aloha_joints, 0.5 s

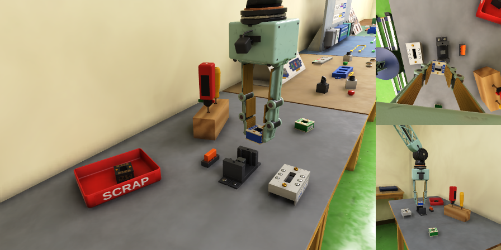R joints -9 45 98 -1 38 -68, 825 124 112, -1 -1 -100, 98 -21 -1, 42. Torso joints 161. Base. Camera 576 678 393, 59 -70 -41, -78 -63 -6
[-0.159, 0.780, 1.716, -0.016, 0.656, -1.186, 0.24, 0.161, 0.000, 0.000, 0.000]

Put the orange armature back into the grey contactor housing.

[-0.203, 0.829, 1.652, 0.001, 0.661, -1.373, 0.18, 0.161, 0.000, 0.000, 0.000]
